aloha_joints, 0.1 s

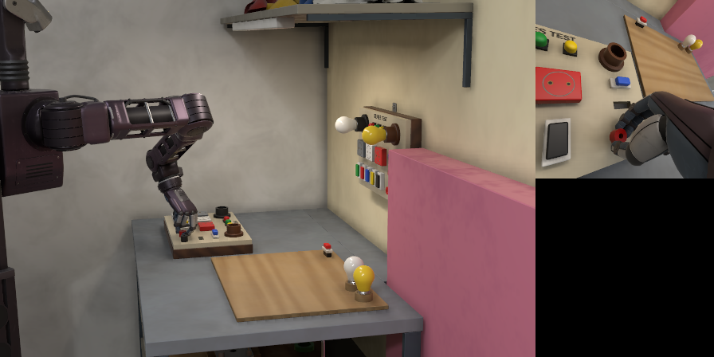R joints 93 16 -121 95 82 -81 162, 470 -50 54, -4 22 -97, 16 -96 -23, 12, tips 12 27 104, 20 52 104, 5 51 104, -8 36 47, -18 35 43. Torso joints 711. Base. Camera -833 -1565 564, 72 67 -18, 68 -74 -2
[1.619, 0.278, -2.119, 1.656, 1.426, -1.418, 2.819, 0.15, 0.012, 0.027, 0.104, 0.020, 0.052, 0.104, 0.005, 0.051, 0.104, -0.008, 0.036, 0.047, -0.018, 0.035, 0.043, 0.711, 0.000, 0.000, 0.000]

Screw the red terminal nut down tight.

[1.619, 0.277, -2.120, 1.651, 1.423, -1.416, 2.808, 0.00, 0.015, 0.037, 0.100, 0.019, 0.047, 0.103, 0.005, 0.047, 0.102, -0.008, 0.036, 0.047, -0.018, 0.035, 0.043, 0.711, 0.000, 0.000, 0.000]
